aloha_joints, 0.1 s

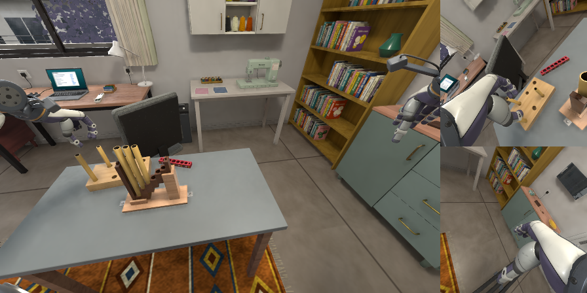R joints 92 52 -61 88 56 -102 54, 625 -369 1120, 0 0 -100, 87 -50 0, 96, tips 15 -12 123, 21 106 124, 4 106 125, -13 107 122, -28 104 102. L joints -7 78 37 96 77 -82 3, 465 581 1037, 1 0 -100, -100 -9 -1, 36, tips 15 -21 125, 24 -72 125, 6 -72 125, -10 -40 66, -22 -39 60. Torso joints 636. Base. Camera 134 21 1361, 77 19 -61, 24 -97 0
[-0.129, 1.358, 0.641, 1.676, 1.350, -1.431, 0.057, 0.37, 0.015, -0.021, 0.125, 0.024, -0.072, 0.125, 0.006, -0.072, 0.125, -0.010, -0.040, 0.066, -0.022, -0.039, 0.060, 1.603, 0.900, -1.065, 1.540, 0.975, -1.772, 0.943, 1.00, 0.015, -0.012, 0.123, 0.021, 0.106, 0.124, 0.004, 0.106, 0.125, -0.013, 0.107, 0.122, -0.028, 0.104, 0.102, 0.636, 0.000, 0.000, 0.000]

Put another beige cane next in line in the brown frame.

[-0.124, 1.345, 0.596, 1.512, 1.360, -1.365, -0.106, 0.37, 0.015, -0.022, 0.125, 0.024, -0.071, 0.125, 0.006, -0.072, 0.125, -0.010, -0.040, 0.066, -0.022, -0.039, 0.060, 1.603, 0.900, -1.066, 1.539, 0.974, -1.772, 0.943, 1.00, 0.015, -0.012, 0.123, 0.021, 0.106, 0.124, 0.004, 0.106, 0.125, -0.013, 0.107, 0.122, -0.028, 0.104, 0.102, 0.636, 0.000, 0.000, 0.000]
